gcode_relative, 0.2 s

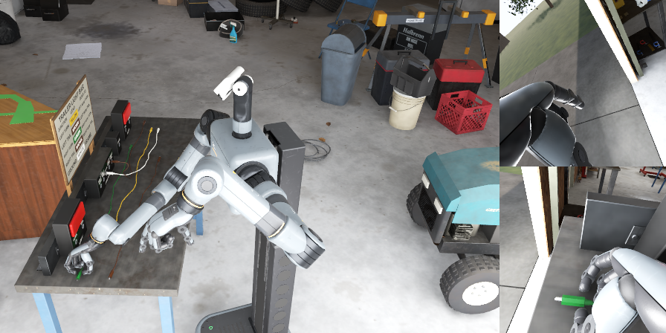R 666 -54 884, 15 43 -89, 81 -57 -14, 11, tips 17 27 107, 26 66 109, 6 44 75, -13 40 67. L 402 455 1426, 0 0 -100, -100 0 0, 71, tips 17 13 122, 29 -105 124, 6 -44 75, -13 -40 67. Base. Camera 515 1303 2251, -29 -77 -57, -94 34 3

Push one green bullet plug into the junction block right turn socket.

T1 G91 G1 X0.2 Y0.9 Z-4.8 A0.0 B0.3 C0.0 S11.3
